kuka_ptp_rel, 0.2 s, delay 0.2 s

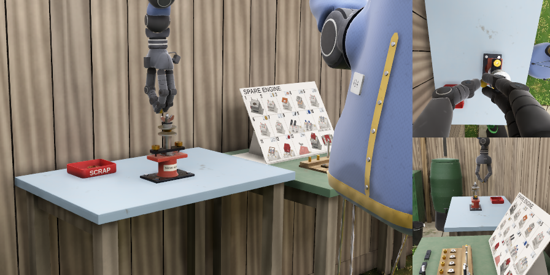R joints 5 128 -42 99 -50 33 -20, 410 -892 1019, -1 2 -100, -42 91 2, 1, tips 0 -12 177, 15 11 178, -15 12 179. Torso joints 648. Base. Camera 773 1176 1322, -24 -95 -19, -97 24 1

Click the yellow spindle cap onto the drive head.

PTP_REL {A1 1.09, A2 0.07, A3 -0.21, A4 2.30, A5 0.06, A6 -1.24, A7 1.40}
GRIP(0.0)
